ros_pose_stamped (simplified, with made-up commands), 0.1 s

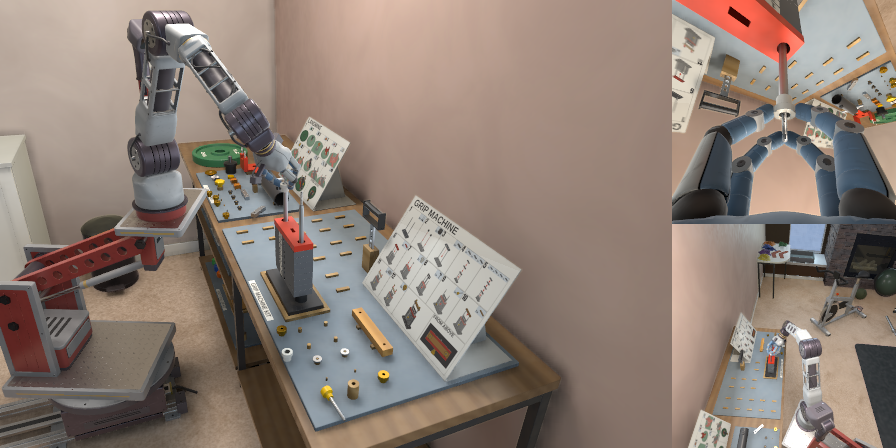R 722 -257 331, 30 59 -75, -89 46 1, 19, tips 18 -16 146, 18 19 146, -18 5 146, -18 -5 146. Base. Camera 830 -1467 798, 2 90 -44, 100 0 4
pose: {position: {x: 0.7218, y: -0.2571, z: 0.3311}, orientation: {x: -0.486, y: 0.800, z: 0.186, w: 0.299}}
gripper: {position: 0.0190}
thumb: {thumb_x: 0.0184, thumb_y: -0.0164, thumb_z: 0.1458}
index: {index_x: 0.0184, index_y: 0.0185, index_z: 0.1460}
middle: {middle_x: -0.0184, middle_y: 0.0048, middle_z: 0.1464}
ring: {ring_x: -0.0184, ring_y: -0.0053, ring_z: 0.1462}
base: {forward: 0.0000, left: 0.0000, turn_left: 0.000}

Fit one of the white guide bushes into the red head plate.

pose: {position: {x: 0.7218, y: -0.2571, z: 0.2971}, orientation: {x: -0.486, y: 0.800, z: 0.185, w: 0.298}}
gripper: {position: 0.0041}
thumb: {thumb_x: 0.0184, thumb_y: -0.0011, thumb_z: 0.1390}
index: {index_x: 0.0184, index_y: -0.0050, index_z: 0.1360}
middle: {middle_x: -0.0184, middle_y: -0.0198, middle_z: 0.1318}
ring: {ring_x: -0.0184, ring_y: 0.0186, ring_z: 0.1325}
base: {forward: -0.0001, left: 0.0001, turn_left: 0.000}
